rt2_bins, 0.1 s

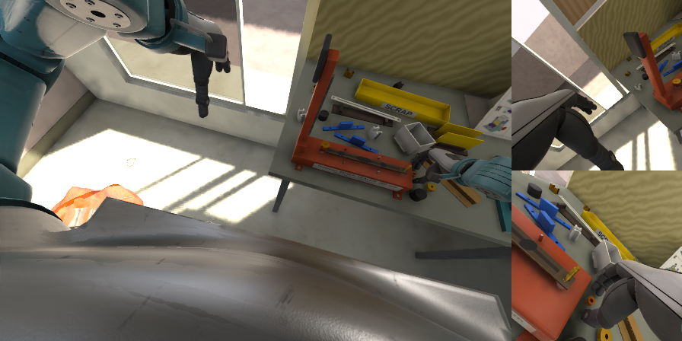R 483 -412 818, 0 0 -100, 100 -8 0, 37, tips 15 21 124, 23 74 125, 6 72 125. L 387 158 1107, 0 0 -100, -100 0 0, 96, tips 15 12 123, 21 -106 124, 4 -106 125. Base. Camera 122 14 1360, 42 10 -90, 24 -97 0

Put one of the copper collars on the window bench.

0 128 129 141 127 128 125 153 128 127 128 128 127 128 128 129 128 128 128 128 128 128 128 0 128 128 128 128 128 128 128 128 128 128 128 128
